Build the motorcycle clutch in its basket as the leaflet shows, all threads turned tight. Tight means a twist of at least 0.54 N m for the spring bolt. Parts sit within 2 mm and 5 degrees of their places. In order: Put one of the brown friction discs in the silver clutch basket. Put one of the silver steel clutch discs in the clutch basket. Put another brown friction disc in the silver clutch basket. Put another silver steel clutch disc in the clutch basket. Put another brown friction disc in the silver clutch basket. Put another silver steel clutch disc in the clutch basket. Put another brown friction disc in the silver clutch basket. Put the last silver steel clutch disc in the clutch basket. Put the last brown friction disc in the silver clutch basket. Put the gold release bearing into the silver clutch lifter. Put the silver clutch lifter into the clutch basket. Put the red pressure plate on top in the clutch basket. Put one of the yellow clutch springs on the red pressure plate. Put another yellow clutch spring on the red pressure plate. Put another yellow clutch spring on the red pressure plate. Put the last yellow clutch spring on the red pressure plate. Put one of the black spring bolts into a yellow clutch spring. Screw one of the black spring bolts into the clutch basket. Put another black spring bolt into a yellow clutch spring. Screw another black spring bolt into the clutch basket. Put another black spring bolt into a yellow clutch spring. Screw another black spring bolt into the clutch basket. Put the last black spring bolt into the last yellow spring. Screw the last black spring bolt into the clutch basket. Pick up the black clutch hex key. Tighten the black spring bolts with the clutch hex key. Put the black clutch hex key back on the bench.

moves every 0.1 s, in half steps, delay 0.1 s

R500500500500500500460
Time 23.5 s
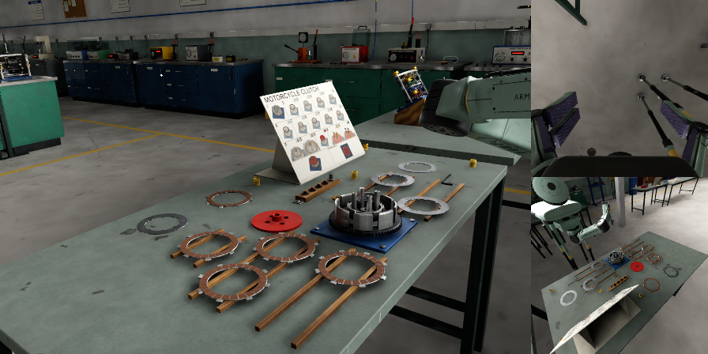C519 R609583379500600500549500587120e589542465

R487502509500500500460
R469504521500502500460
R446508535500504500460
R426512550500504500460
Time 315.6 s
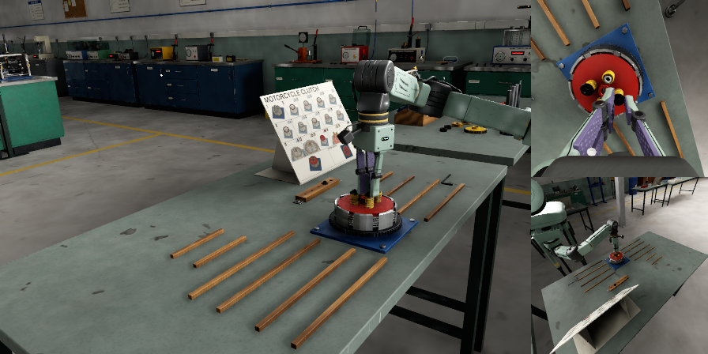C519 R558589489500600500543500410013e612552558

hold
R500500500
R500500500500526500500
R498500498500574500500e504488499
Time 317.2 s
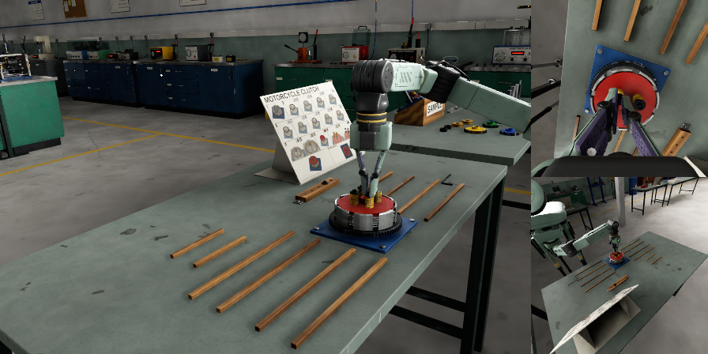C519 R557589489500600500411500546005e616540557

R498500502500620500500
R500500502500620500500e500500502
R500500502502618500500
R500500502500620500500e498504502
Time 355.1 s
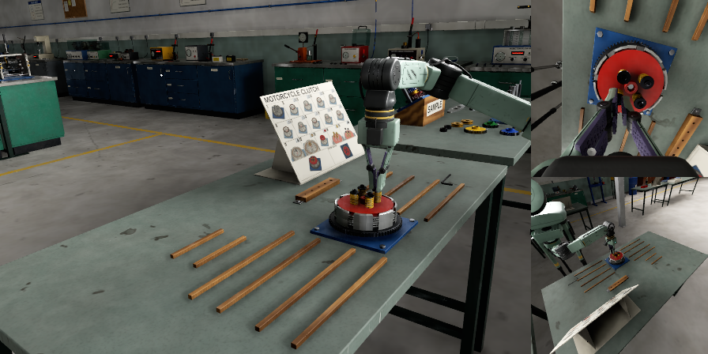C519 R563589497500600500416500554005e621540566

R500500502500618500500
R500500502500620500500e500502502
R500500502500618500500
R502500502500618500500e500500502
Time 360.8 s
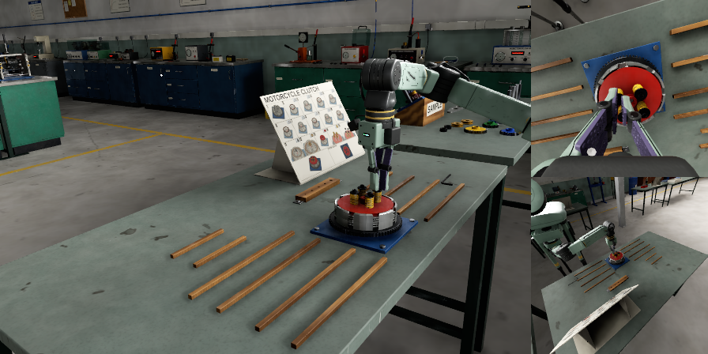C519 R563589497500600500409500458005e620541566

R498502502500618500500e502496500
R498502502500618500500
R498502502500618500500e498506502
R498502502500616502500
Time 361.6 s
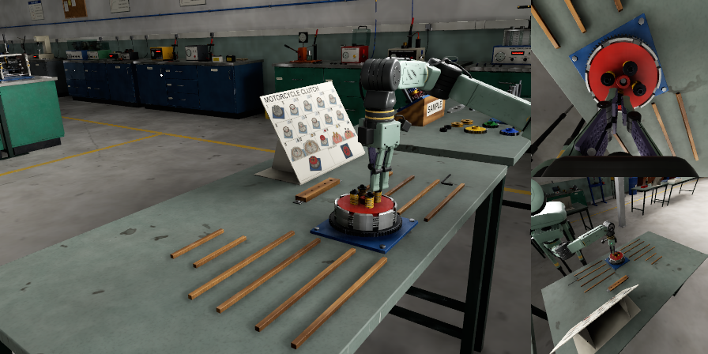C519 R563589497500600501468500595005e621540566

R500502502500620500500
R502502502500618500500e500500502
R502502502500620500500
R502502500500620500500e500502502
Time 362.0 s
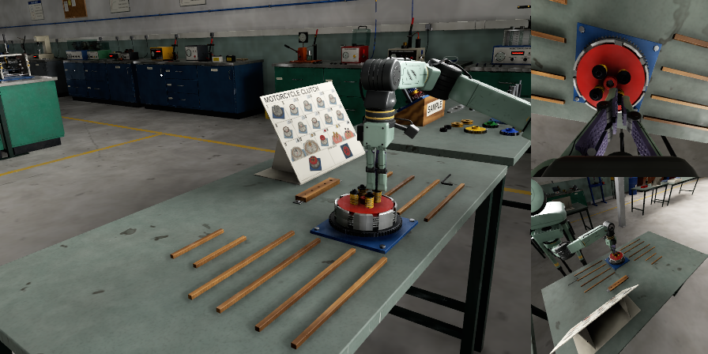C519 R564589497500600500564500577005e621540566

R502502500500616500500e498506500
R502502500500618500500
R502502500500618500500
R502502500500592500500
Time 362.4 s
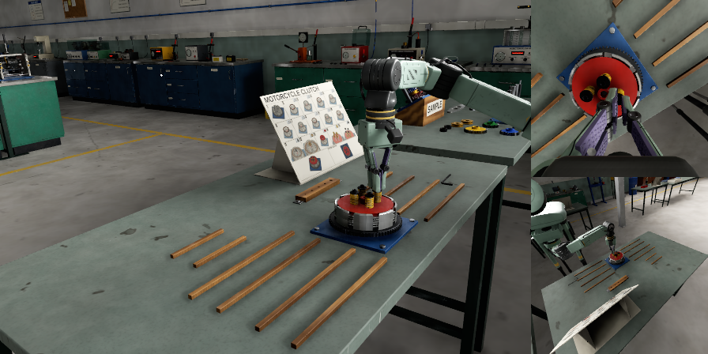C519 R564589497500600499600500500005e621538566

R500502500500544498500
R500502500502512498500
hold
hold
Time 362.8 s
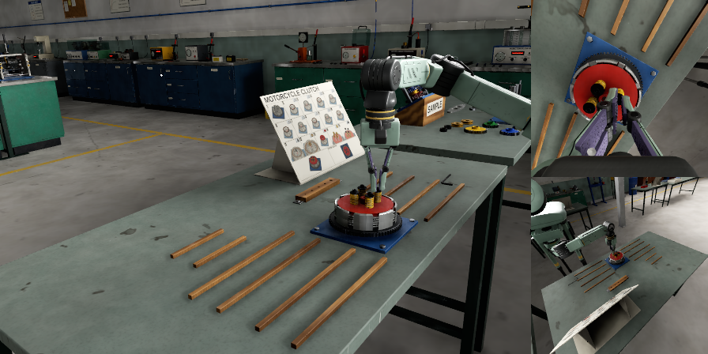C519 R564589497501600500598499479005e622537565

R502502500500498500512
hold
hold
R498502500
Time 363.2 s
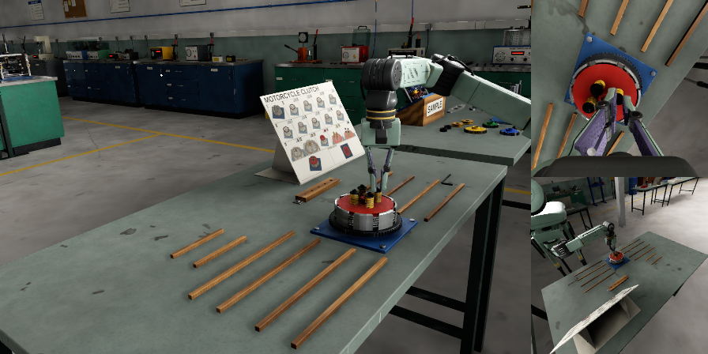C519 R564589497501600500598499480012e622537566

hold
hold
R500498500500474500500
R500498502500426500500
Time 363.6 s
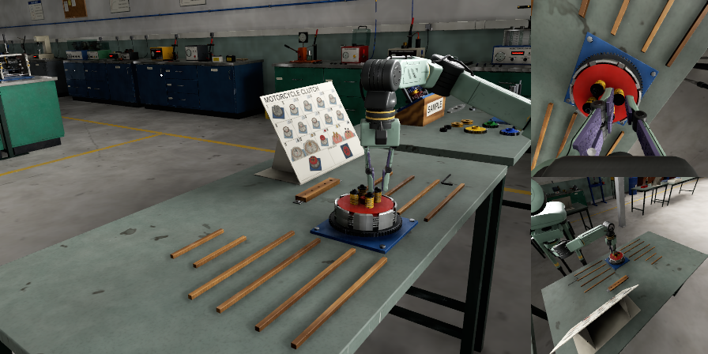C519 R564589497501600500599499487018e621538566

R500498502500392500500
R498500502500382500500e489530504
R498500502500380500500
R498500502500382500500e490524500
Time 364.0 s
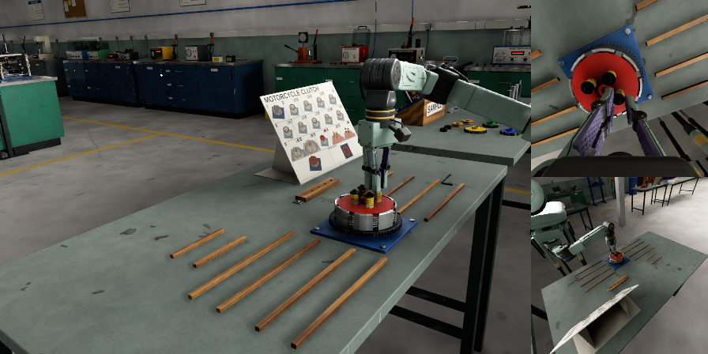C519 R564589497500600500575500566018e619545567

R498500500500382500500
R498500500500382500500e491520498
R498500500500380500500
R498500500500382500500e500496498
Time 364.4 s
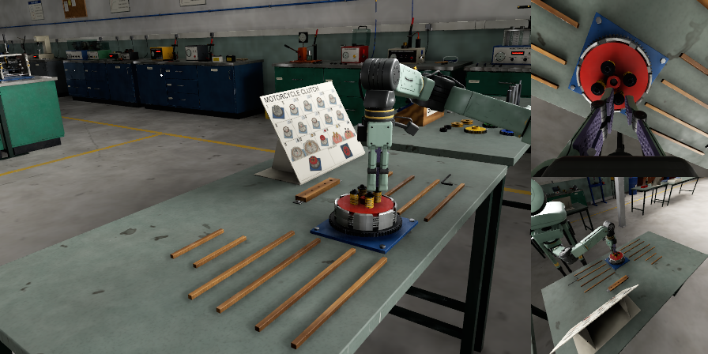C519 R563589497500600500506500600018e617549567

R498502498500382500500e502490498
R498500498500382502500
R500500498500384500500e498504498
R499500496500380500500e502490498
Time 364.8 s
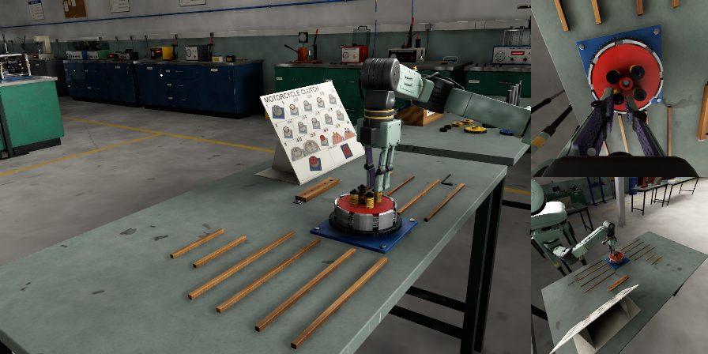C519 R563589497500600500426500568018e617550566

R499500496500380500500
R500500498500380500500e496512499
R500500498500384500500e504490501
R502500500500382502500e504490501
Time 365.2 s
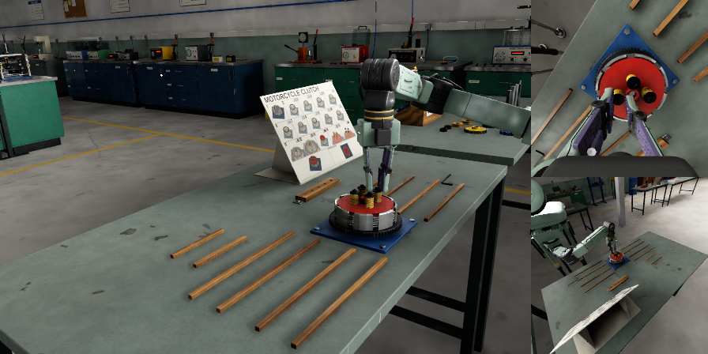C519 R563589497500600500401500484018e616551566

R502500498500382500500
R502500498500382500500e502496502
R502500498500384500500e505488503
R502498502500382500500
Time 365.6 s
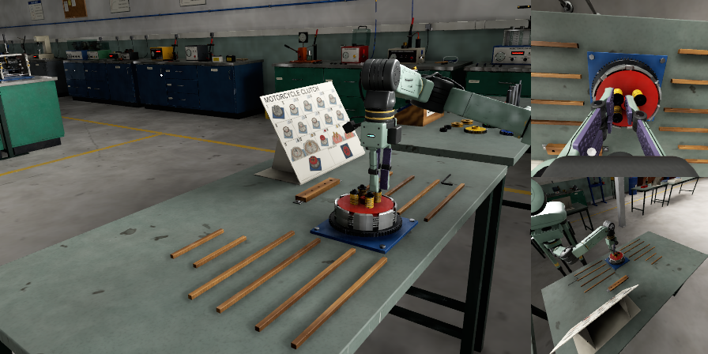C519 R563589496500600500450500413018e617550566

R502502500500380500500e503500504
R502504500500380500500e504490501
R502500502500408500500
R500502500500458500500
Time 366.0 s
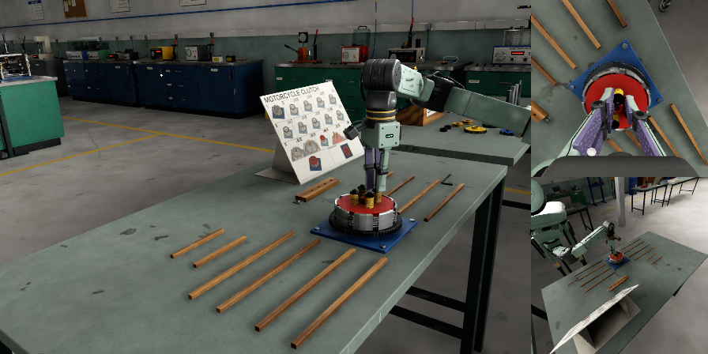C519 R564589496500600500540500409018e617550566

R500502500500490500489
hold
hold
hold
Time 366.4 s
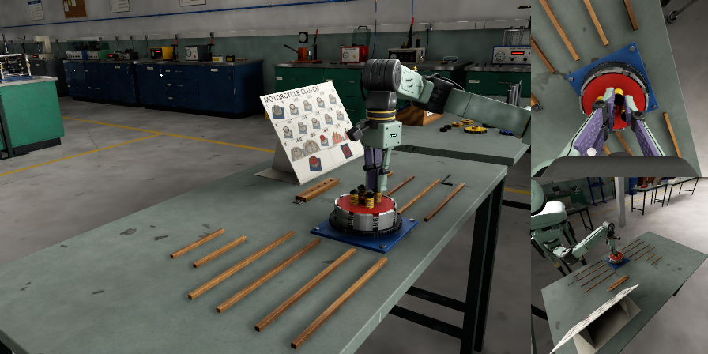C519 R564589496500600500545500410008e617551566

hold
hold
R500500498500526500500e504490501
R500500498500570500500
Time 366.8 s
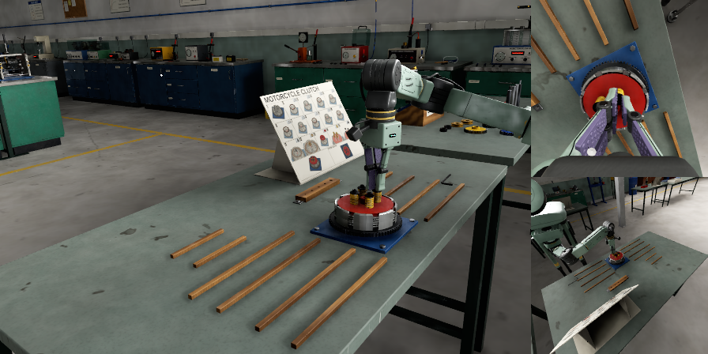C519 R564589496500600500542500409005e617551566

R498500498500602500500e508478498
R498500498498612500500
R498500498498612500500e508476498
R498500500500614500500
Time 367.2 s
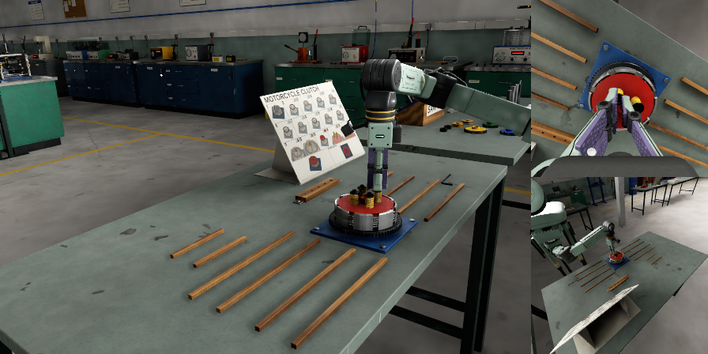C519 R563589496499600500469499405005e618547566

R498500500500614500500e509470496
R498500500500614500500
R498500500500616500500e504492499
R498500500500614500500
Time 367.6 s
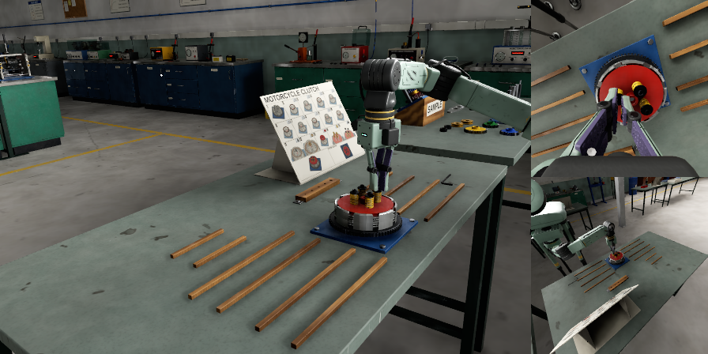C519 R563589497500600500408500461005e620541566

R498500502500614500500
R498500502500612502500e501504504
R498500502500614502500
R498500502500614500500e500502502
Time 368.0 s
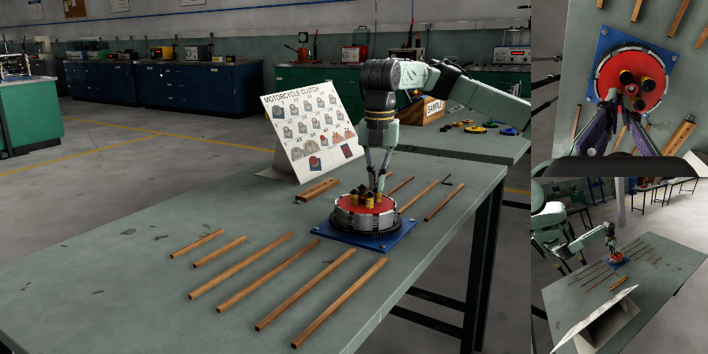C519 R563589497500600501416499554005e620540566

R498500502500612500500
R500500502500612500500
R500500502500612502500e498506502
R500500502500614502500
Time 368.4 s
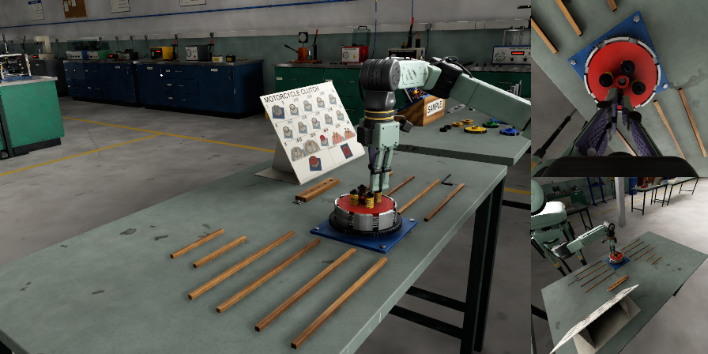C519 R563589497500600501486499599006e620540566

R500500502500612500500e500500502
R500500502500612500500e500500502
R502500502500614500500
R502500500500614500500e500506502
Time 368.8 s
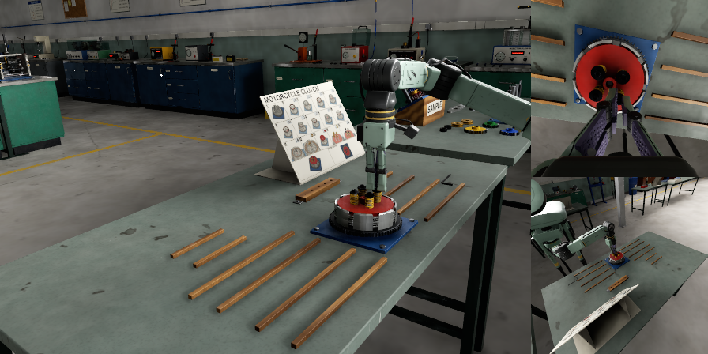C519 R564589497500600500564500577006e621539566

R502500500500590500500
R500500502500542500500
hold
hold
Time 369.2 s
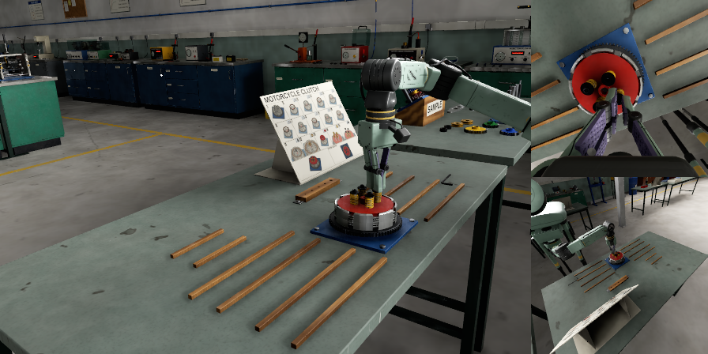C519 R564589497500600500590500544007e621540566

R500500502500500500511
hold
hold
hold
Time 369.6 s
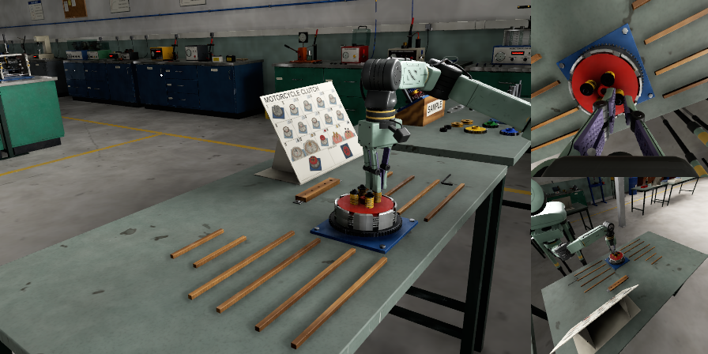C519 R564589497500600500590500544017e621540566

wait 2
R500498500
R500484500
R502470500
R502466500
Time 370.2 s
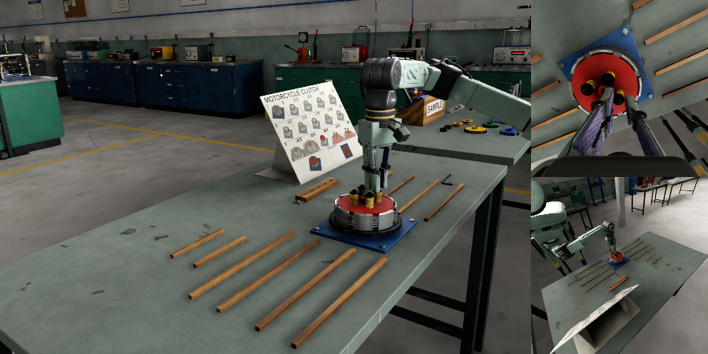C519 R564587497500600500590500544018e621539566

R500470500
R500482500
R500496500
hold
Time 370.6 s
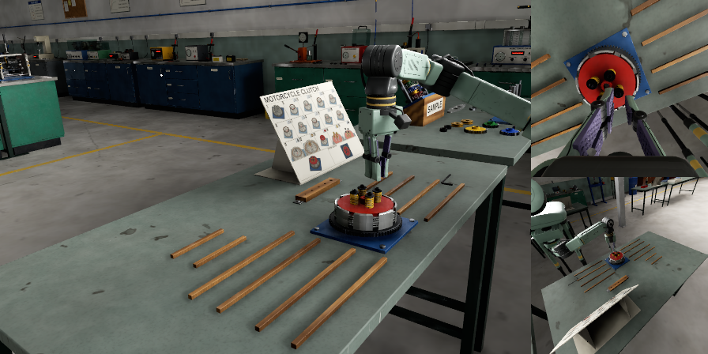C519 R564582497500600500590500544018e621537565

hold
R500500500
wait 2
R516504517500506500500
R532508536500514500500
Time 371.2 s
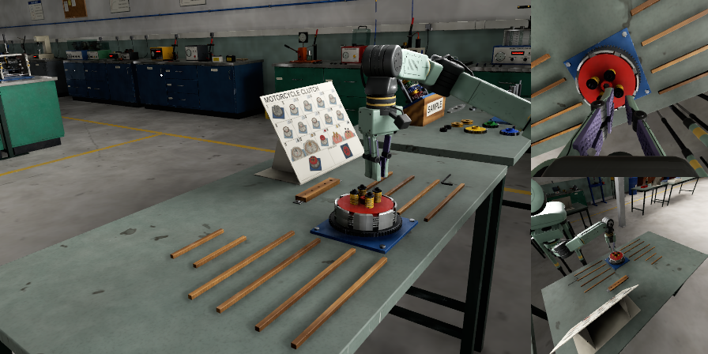C519 R564582497500600500590500543018e621538565

R550512555500522500500
R563516569500528498500e550518576
R569518578500532498500e560524582
R572520581500534500500e576514581
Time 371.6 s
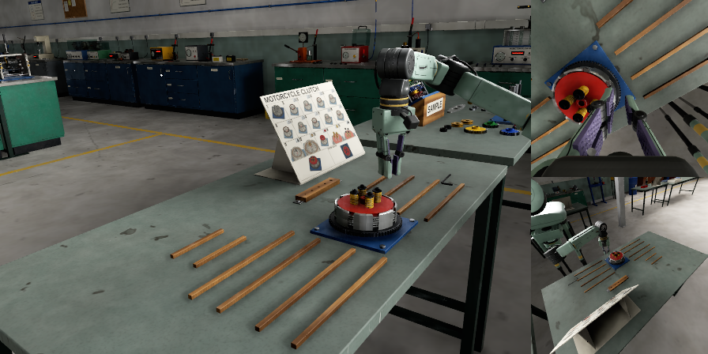C519 R576585511500600500596500527018e630539578

R574520583500534498500e587506574
R576518583500534498500
R574520583500534498500
R576520583500534498500
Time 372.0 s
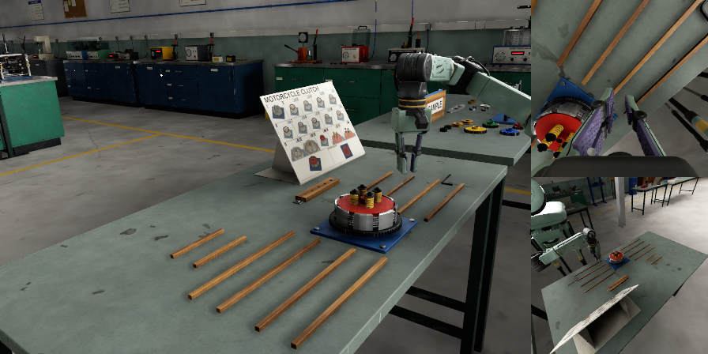C519 R592590529499600499600501501018e649541595

R574520583502534498500
R574518583502534498500e619496535
R574520583500534498500e628494525
R576520584500534498500
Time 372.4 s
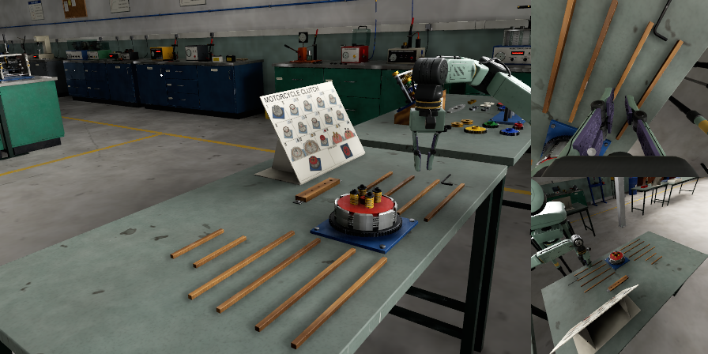C519 R611595549500600500596500472018e680543607

R576520583500534498500
R574518583502534498500
R569518578502532498500
R561516571500528500500
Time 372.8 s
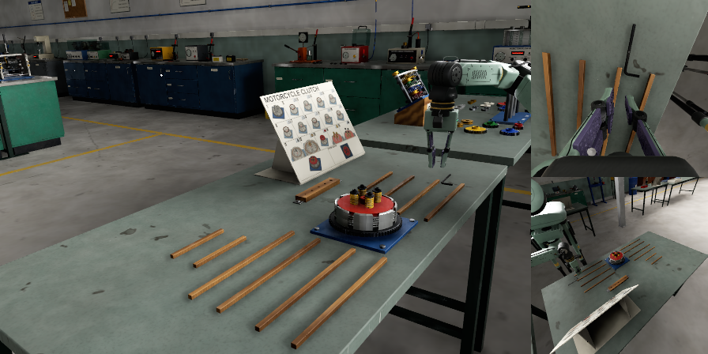C519 R625598565500600499587500451018e701548609

R550514555500522500500
R534508536502514498500
R516504517502506498500
hold
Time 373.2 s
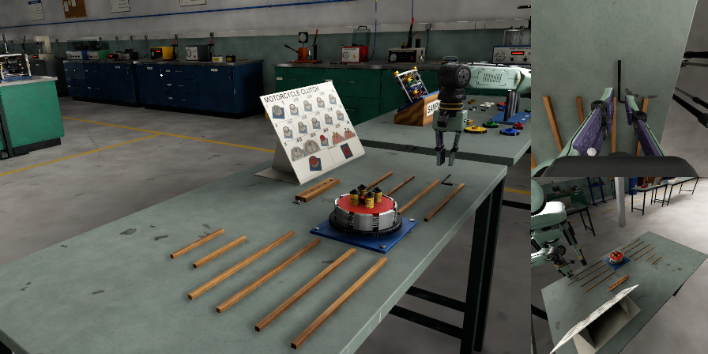C519 R634601576500600499580500439018e718553607

R500500502
hold
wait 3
R503520504500502500500
R506538509e512514500
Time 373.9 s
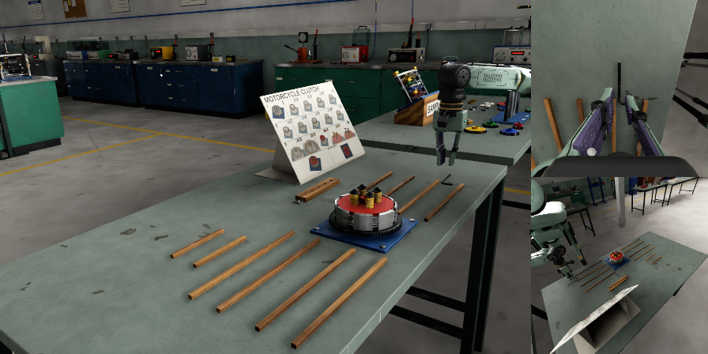C519 R635601576500600500580500439018e719553606

R506548511e514518499
R508550511
R506542507
R503530504
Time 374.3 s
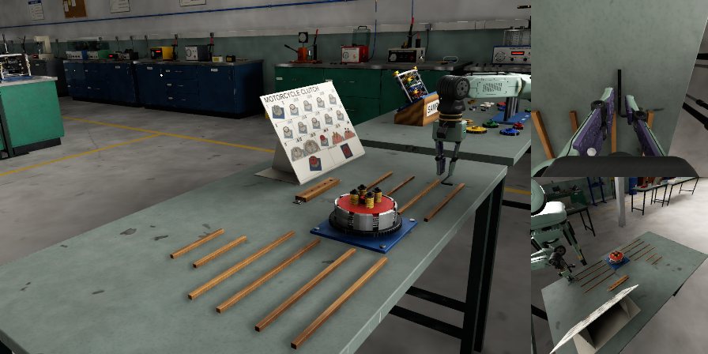C519 R636611578500600499579499439018e722557606

R500516500
hold
R500508498500500500491
hold
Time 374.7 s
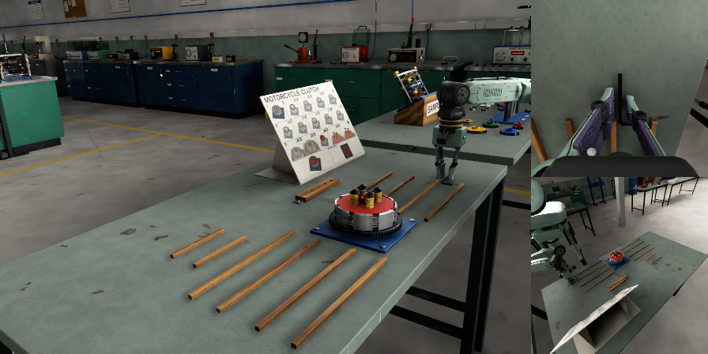C519 R636614579500600500579500439018e722559607

hold
R498508500500500500495
hold
R500506500
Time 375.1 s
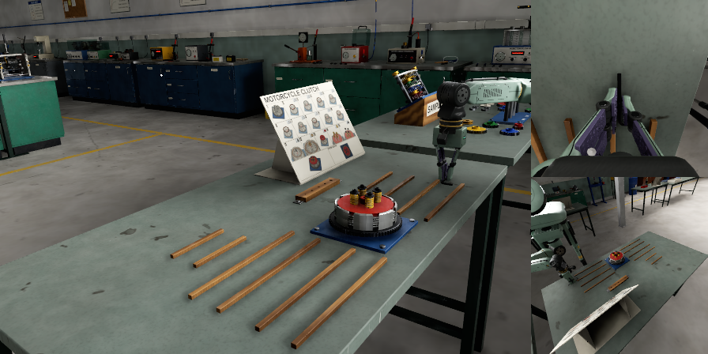C519 R636614578500600500579500439006e722559607

hold
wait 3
R497488495500494500500
R491472486500486500500
R478462462500464500500
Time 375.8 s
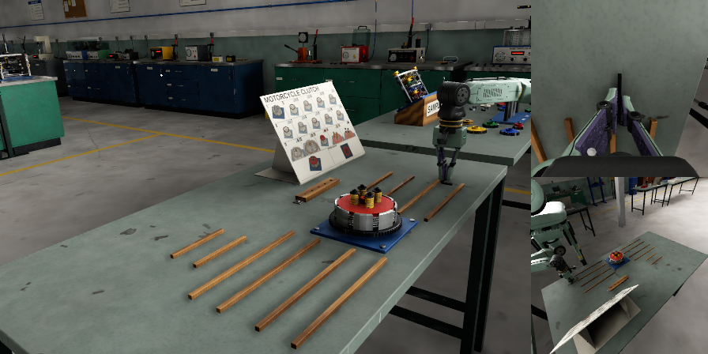C519 R636612578500600500581500441006e721558607

R463460440500442500500
R455464428500428498500
R454468424500426498500
R454478424500426500500e398490509
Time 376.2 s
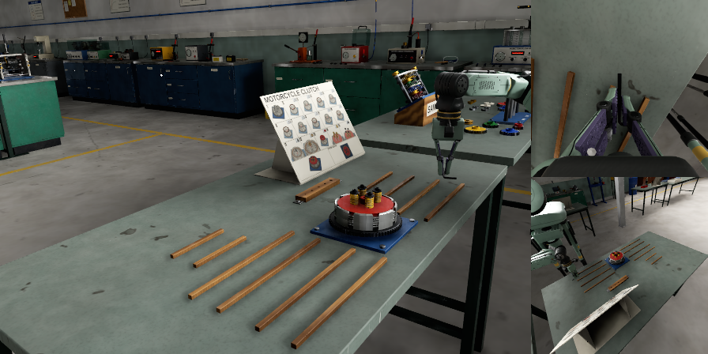C519 R628604564500600500598500482006e701555611

R454488426498426500500e398496502
R453500422498426500500
R454512424498428500500
R454520426500428500500
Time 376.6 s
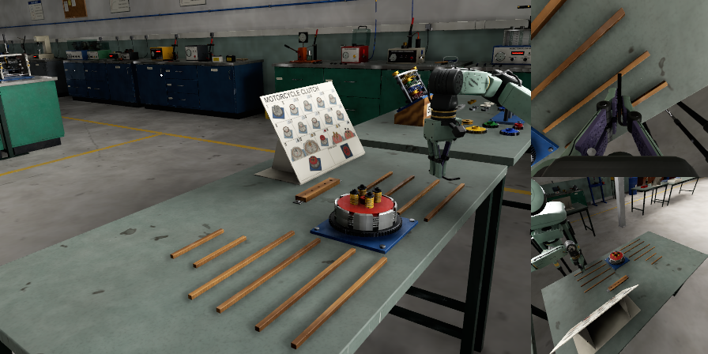C519 R619602549501600500595499531006e684554610

R457522431500432500500
R468518445498448502500
R478512462498464502500
R488506482498480502500
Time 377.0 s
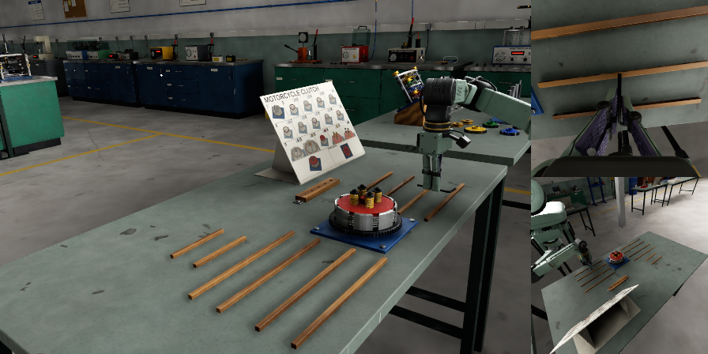C519 R610606534500600500567499574006e660559606

R497502495
hold
R500500500
hold
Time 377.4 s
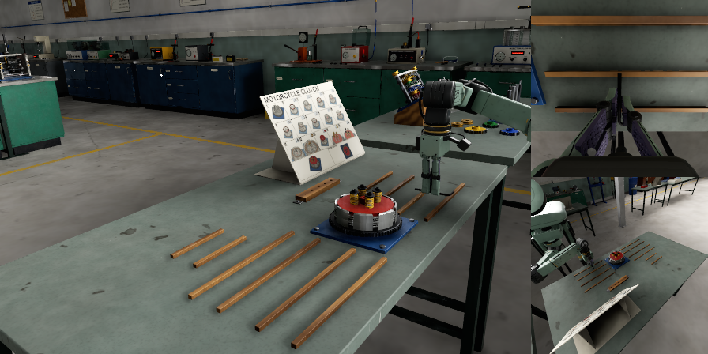C519 R609607532500600500563500578006e660559606

hold
hold
R500512502
R499522504500500498500
R498524502
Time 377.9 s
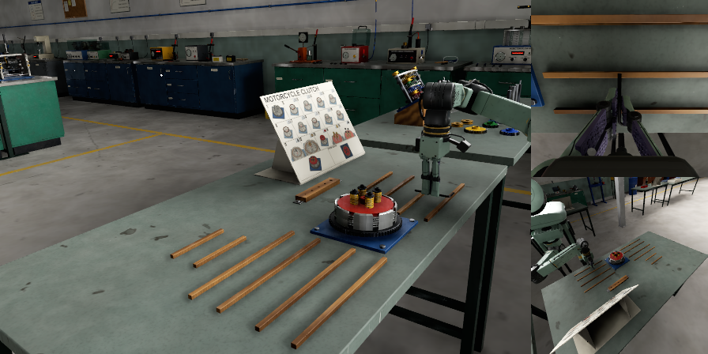C519 R609609533500600500563500578006e660560606

R500518500
R500510500
R500502500500500500510
hold
